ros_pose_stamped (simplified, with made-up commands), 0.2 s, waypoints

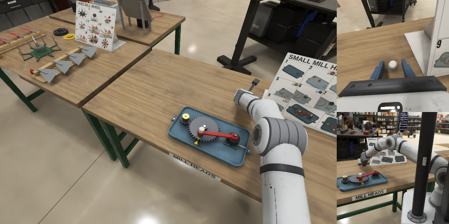R 657 654 20, 73 37 -57, 45 -89 0, 48. Base. Head 65 49. Camera -44 221 669, 28 60 -75, 91 -42 0
pose: {position: {x: 0.6569, y: 0.6544, z: 0.0196}, orientation: {x: -0.863, y: -0.206, z: -0.449, w: 0.107}}
gripper: {position: 0.0477}
base: {forward: 0.0000, left: 0.0000, turn_left: 0.000}
head: {pan: 1.139, tilt: 0.850}

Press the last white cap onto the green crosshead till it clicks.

pose: {position: {x: 0.6571, y: 0.6544, z: 0.0201}, orientation: {x: -0.863, y: -0.206, z: -0.449, w: 0.107}}
gripper: {position: 0.0117}
base: {forward: 0.0002, left: 0.0001, turn_left: 0.000}
